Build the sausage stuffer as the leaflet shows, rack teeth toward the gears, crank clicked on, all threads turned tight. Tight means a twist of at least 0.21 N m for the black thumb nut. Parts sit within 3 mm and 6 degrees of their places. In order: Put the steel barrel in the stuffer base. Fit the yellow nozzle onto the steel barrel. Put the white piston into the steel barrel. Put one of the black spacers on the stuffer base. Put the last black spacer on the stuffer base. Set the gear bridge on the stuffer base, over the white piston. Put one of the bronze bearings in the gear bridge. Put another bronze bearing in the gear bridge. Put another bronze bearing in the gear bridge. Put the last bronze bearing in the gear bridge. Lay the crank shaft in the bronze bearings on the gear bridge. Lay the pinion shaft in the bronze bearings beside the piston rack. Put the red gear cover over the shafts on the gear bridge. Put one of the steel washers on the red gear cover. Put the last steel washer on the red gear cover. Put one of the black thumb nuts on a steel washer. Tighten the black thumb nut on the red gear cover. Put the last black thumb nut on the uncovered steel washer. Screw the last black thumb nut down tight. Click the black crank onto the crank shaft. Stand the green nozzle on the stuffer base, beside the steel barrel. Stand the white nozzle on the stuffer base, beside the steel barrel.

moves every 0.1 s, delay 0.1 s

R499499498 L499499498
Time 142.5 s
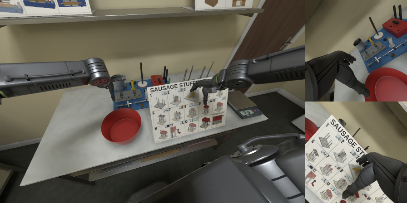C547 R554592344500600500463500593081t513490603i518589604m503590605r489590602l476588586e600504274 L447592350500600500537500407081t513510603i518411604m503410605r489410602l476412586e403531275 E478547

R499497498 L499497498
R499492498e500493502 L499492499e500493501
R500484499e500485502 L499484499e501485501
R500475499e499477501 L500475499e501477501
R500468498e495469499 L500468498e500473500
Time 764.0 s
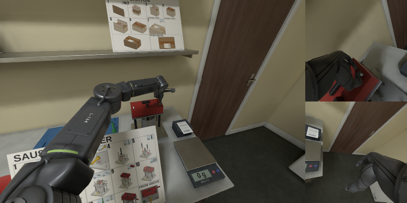C532 R612571290499600500550500587038t513505605i513574605m506536562r491534555l482533550e621548199 L512600412500600500502500400004t514474590i515451592m505463554r492464549l482465544e457550336 E530531

hold
hold
L498500499
L498502499
L497503499
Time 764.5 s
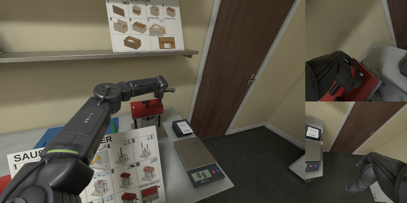C532 R612571290499600501550500587038t513505605i513574605m506536562r491534555l482533550e621548199 L512600412500600500502500400004t514473590i516451592m505463554r492464548l482465543e457550336 E530531

L497504499
L497505499
L498505499
L499505499
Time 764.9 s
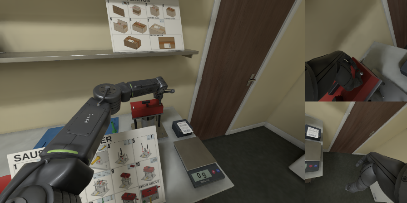C532 R612571290499600501550500587038t513505605i513574605m506536562r491534555l482533550e621548199 L511602412500600500502500400004t514473590i516451592m505463554r492464548l482465543e456551336 E530531

L499505499
L499506499
L499499499t501496499i501506497
hold
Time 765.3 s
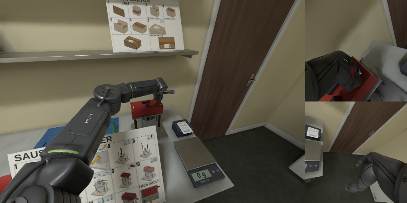C531 R612571291499600501550500587038t513505605i513574605m506536562r491534555l482533550e621548200 L511603412500600500502500400003t514472588i515450592m505463554r492464548l482465543e456552336 E530531

hold
hold
hold
hold
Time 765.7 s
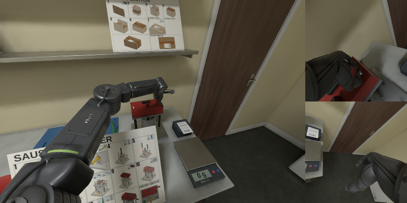C532 R612571291499600500550500587038t513505605i513574605m506536562r491534555l482533550e621548200 L511602412500600500502500400004t514473590i516451592m505463554r492464548l482465543e456551336 E530531

hold
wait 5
L498498499499501500500
hold
L498499500
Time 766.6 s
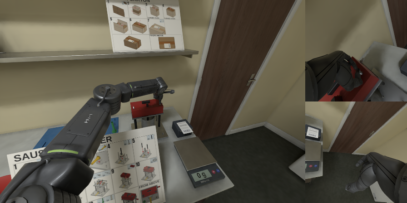C532 R612571290499600501550500587038t513505605i513574605m506536562r491534555l482533550e621548200 L511602412500600500501500400004t514473590i516451592m505463554r492464548l482465543e456551336 E530531

L498502499
L499504499
L499505499t501496500i501506496
L499499499
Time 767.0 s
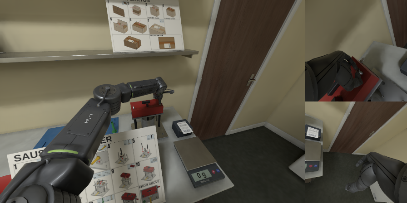C531 R612571291499600501550500587038t513505605i513574605m506536562r491534555l482533550e621548200 L511603413500600499501499400004t514473590i516451592m505463554r492464548l482465543e456552336 E530531

L499499499
hold
hold
hold
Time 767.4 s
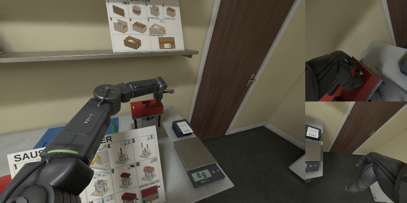C532 R612571291499600500550500587038t513505605i513574605m506536562r491534555l482533550e621548200 L511602413500600499501499400004t515474591i516451592m505463554r492464548l482465543e456552336 E530531

hold
hold
L499501499
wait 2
L498501499
L498502498
hold
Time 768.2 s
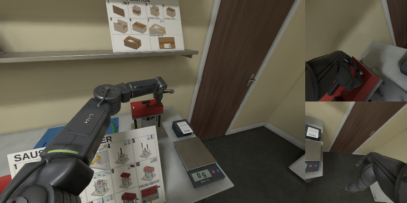C531 R612571291499600501550500587038t513505605i513574605m506536562r491534555l482533550e621548200 L511602413500600499501499400004t515474591i516451592m505463554r492464548l482465543e456552336 E530531

L499502498
L500502498
L501501499
hold
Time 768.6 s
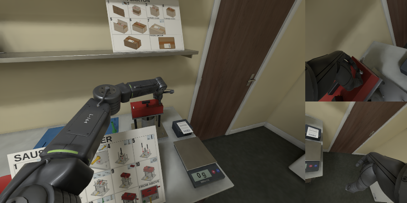C531 R612571291499600501550500587038t513505605i513574605m506536562r491534555l482533550e621548200 L511602412500600499501499400004t515474591i516451591m505463554r492464548l482465543e456552336 E530531

L500501500
L499500501
hold
L498500500
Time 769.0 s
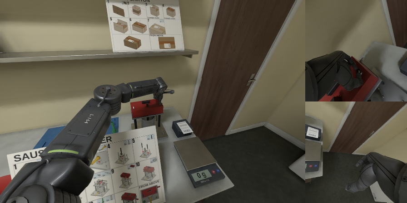C532 R612571291499600500550500587038t513505605i513574605m506536562r491534555l482533550e621548200 L511603412500600499501499400004t515475592i516453591m505463554r492464548l482465543e456552336 E530531

L497500499
L497500498
Lt501493497i500503499
L499499498
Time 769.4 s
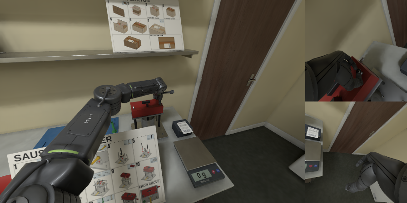C531 R612571291499600501550500587038t513505605i513574605m506536562r491534555l482533550e621548200 L511603413500600499501499400004t515475592i516453590m505463554r492464548l482465543e456552336 E530531

hold
L500499499
hold
hold
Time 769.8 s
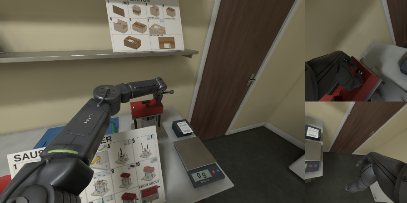C532 R612571290499600501550500587038t513505605i513574605m506536562r491534555l482533550e621548199 L511603412500600499501499400004t515475592i515453591m505463554r492464548l482465543e456552336 E530531

hold
L499500499
L499501499
L499502499
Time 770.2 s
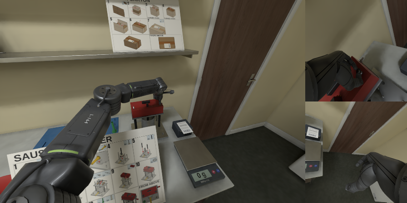C532 R612571290499600501550500587038t513505605i513574605m506536562r491534555l482533550e621548200 L511603412500600499501499400004t515475592i515452591m505463554r492464548l482465543e456552336 E530531

L499503499
L499503499
L499504499
L499504499
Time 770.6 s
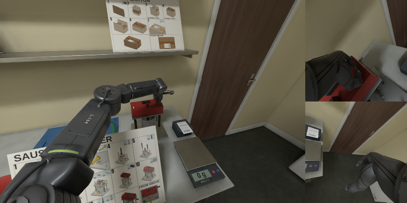C532 R612571291499600501550500587038t513505605i513574605m506536562r491534555l482533550e621548200 L511604412500600499501499400004t515475592i515453591m505463554r492464548l482465543e456552336 E530531

L499505499t500493496i501503499
L499505499
L499505499
L499504499
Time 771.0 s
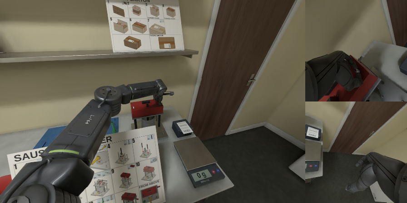C531 R612571291499600501550500587038t513505605i513574605m506536562r491534555l482533550e621548200 L511606412500600499501499400004t515474591i516452592m505463554r492464548l482465543e456553336 E530531

L499500499
hold
hold
hold
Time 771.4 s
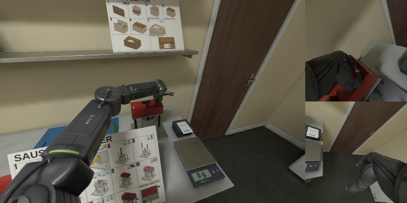C531 R612571291499600501550500587038t513505605i513574605m506536562r491534555l482533550e621548200 L511606412500600499501499400004t515474591i516451592m505463554r492464548l482465543e456554336 E530531

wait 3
Lt500497499i500502499
Lt500501500i500499500
hold
Lt500502500i500498500
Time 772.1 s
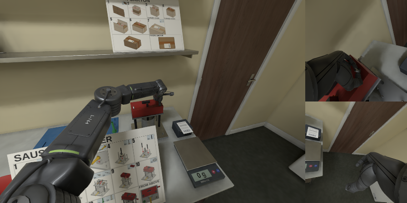C531 R612571291499600501550500587038t513505605i513574605m506536562r491534555l482533550e621548200 L511606412500600499501499400004t515474591i516451592m505463554r492464548l482465543e456553336 E530531

L499499499t500503500i500497500
Lt500504500i500496500
Lt499507500i498489500m500500503r500500502l500501503
Lt499504500i498491500m500500505
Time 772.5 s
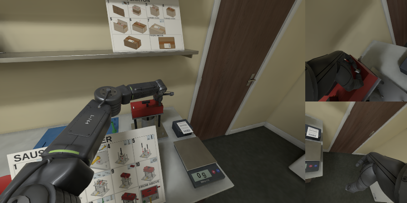C532 R612571290499600501550500587038t513505605i513574605m506536562r491534555l482533550e621548199 L511606412500600499501499400010t515478591i516447592m505463554r492464549l482466544e456553336 E530531

Li499495500m500501506r500502503
Lm500500505r500501503l501501503
Lr500500503
Li499500500r500500503
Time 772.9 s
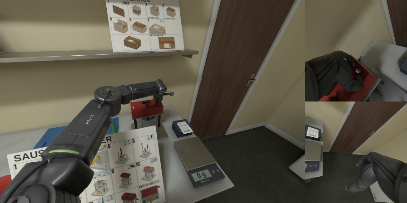C532 R612571290499600501550500587038t513505605i513574605m506536562r491534555l482533550e621548200 L511606412500600499501499400016t514481591i515440592m505464561r492466552l482467548e456553336 E530531

Ll500500502
hold
Lr500501501
hold
L499497499
L499489499
L499479498
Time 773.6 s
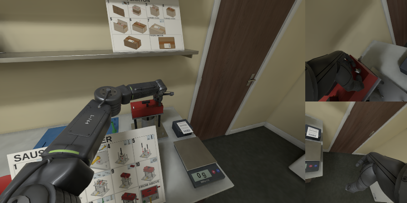C532 R612571290499600501550500587038t513505605i513574605m506536562r491534555l482533550e621548199 L511606412500600499501499400017t514481591i514440592m505463562r492466555l482467550e456553336 E530531

L499472498
L499471498
L499479498
hold
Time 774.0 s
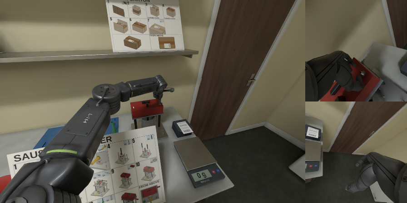C532 R612571290499600501550500587038t513505605i513574605m506536562r491534555l482533550e621548199 L511599412500600499501499400017t514481591i514440592m505463562r492466555l482467550e455551336 E530531

L499495499
hold
hold
hold
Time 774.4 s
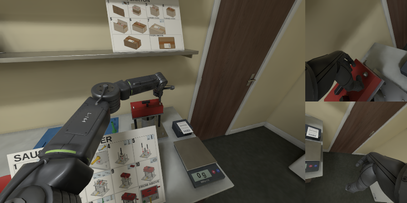C532 R612571290499600500550500587038t513505605i513574605m506536562r491534555l482533550e621548199 L511596412500600499501499400017t514481591i514440592m505463562r492466555l482467550e456549336 E530531

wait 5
L499485499t500499500i500501500
L499470499
L499458498
L499457498
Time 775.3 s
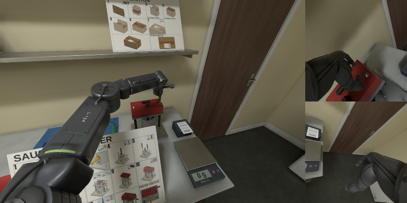C532 R612571290499600500550500587038t513505605i513574605m506536562r491534555l482533550e621548199 L511592412500600499501499400016t514481591i514441592m505463562r492466555l482467550e456548335 E530531

L499468498
L499482499
L499493499
hold
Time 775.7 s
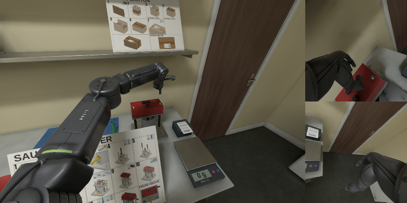C531 R612571291499600501550500587038t513505605i513574605m506536562r491534555l482533550e621548200 L511581412500600499501499400015t514480591i514441592m505463562r492466555l482467550e457544335 E530531

hold
hold
B497503500
B487511500
